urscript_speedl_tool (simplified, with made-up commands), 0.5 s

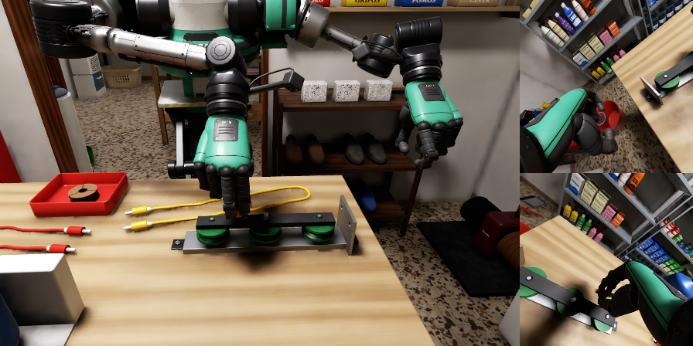R -34 286 410, 0 100 -1, 0 -1 -100, 9, tips 15 33 124, 24 57 126, 6 58 125, -10 41 57, -22 41 51. L 262 258 502, 0 100 0, -5 0 100, 22, tips 17 -21 107, 17 -72 108, 7 -44 74, -10 -40 66, -21 -40 59. Base. Camera 383, 0 49 87, 100 0 0

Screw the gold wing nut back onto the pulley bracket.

right: speedl(in_tool([0.070, -0.048, 0.002, 0.00, 0.00, -0.07]), a=5)
right: rq_move(255)
right: set_thumb([0.000, -0.002, 0.001])
right: set_index([0.000, 0.003, 0.001])
right: set_middle([0.000, 0.000, 0.000])
right: set_ring([-0.002, 0.002, -0.002])
right: set_little([-0.001, 0.003, -0.002])
left: speedl(in_tool([0.000, 0.000, 0.000, 0.00, 0.00, 0.00]), a=5)
left: rq_move(197)
left: set_thumb([0.000, 0.000, 0.000])
left: set_index([0.000, 0.000, 0.000])
left: set_middle([0.000, 0.000, 0.000])
left: set_ring([0.000, 0.000, 0.000])
left: set_little([0.000, 0.000, 0.000])
set_base([0.000, 0.000, 0.000])
